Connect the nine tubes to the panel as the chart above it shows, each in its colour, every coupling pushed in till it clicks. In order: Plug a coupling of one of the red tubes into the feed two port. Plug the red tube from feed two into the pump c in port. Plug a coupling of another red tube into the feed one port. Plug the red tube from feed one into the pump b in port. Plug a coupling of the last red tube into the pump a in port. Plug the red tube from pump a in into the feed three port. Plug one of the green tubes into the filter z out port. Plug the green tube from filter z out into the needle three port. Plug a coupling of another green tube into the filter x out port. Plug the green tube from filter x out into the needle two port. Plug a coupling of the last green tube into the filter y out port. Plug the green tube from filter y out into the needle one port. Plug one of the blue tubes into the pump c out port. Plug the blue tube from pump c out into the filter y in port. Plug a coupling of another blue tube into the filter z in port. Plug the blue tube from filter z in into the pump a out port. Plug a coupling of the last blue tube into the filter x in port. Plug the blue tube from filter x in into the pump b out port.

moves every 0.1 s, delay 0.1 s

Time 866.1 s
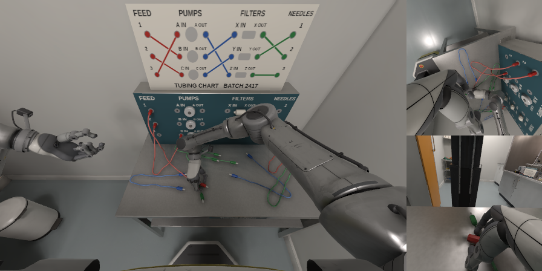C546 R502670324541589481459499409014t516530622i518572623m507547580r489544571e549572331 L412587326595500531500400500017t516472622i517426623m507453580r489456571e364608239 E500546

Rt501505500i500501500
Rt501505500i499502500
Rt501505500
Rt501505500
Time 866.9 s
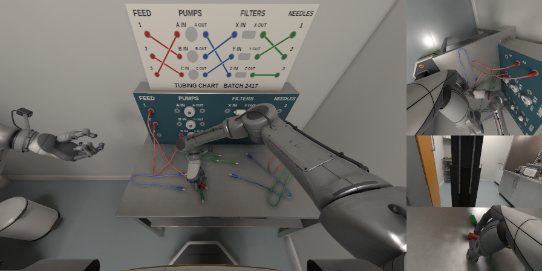C547 R501670324541589481459499409001t518542622i518572622m507547580r489544571e549572331 L412587326595500531500400500017t516472622i517426623m507453580r489456571e364608238 E500546

Rt502517492i503483494m500500497r500500497
Rt503524487i504475489m500500496
R502501499t503523488m500500496r500500497
Rt503523488m500500497r500500497
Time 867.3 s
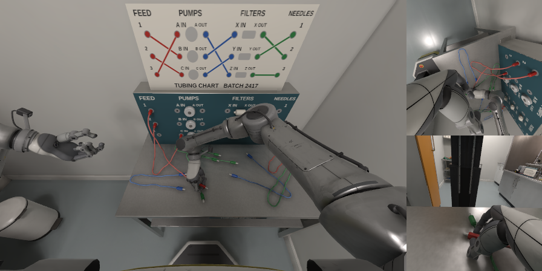C547 R501671324541589481459500409000t519545621i522570622m507547577r489544569e549572331 L412587326595500531500400500017t516472622i517426623m507453580r489456571e364608238 E500546

Rt503525487m500500497r500500497
Rt503525487i495480490m500500497r500500497
Rt503525487m500500497r500500497
Rt503525487m500500497r500501497
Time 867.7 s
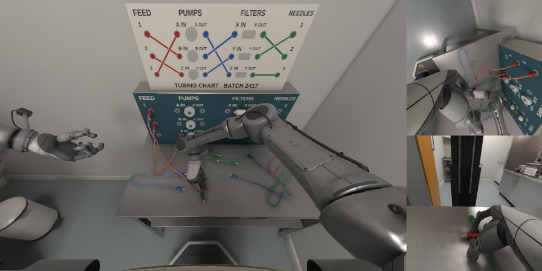C547 R502671323541589481459500409000t519544622i529567622m507547573r489544566e549572331 L412587326595500531500400500017t516472622i517426623m507453580r489456571e364608238 E500546

Rt503525487m500500497r500501497
Rt503525487i491482491m500501497r500501497
R501497499t503525487
R501494499t503525487i493480490m500501499r500501498
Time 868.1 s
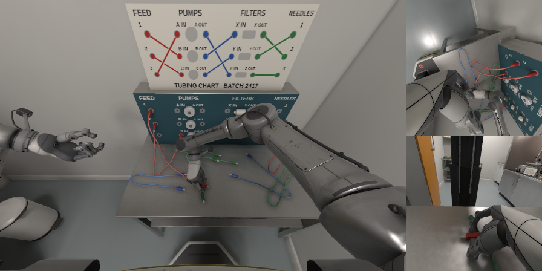C547 R502671324541589481459500409000t519545622i529567622m507547569r489545562e549572331 L412587326595500531500400500017t516472622i517426623m507453580r489456571e364608238 E500546

R501486499t503525486i498477488m500501499
R501476499t503525487
R499467501502497499500t503525486e499473505
R496463503506493498500t503525487e489466505
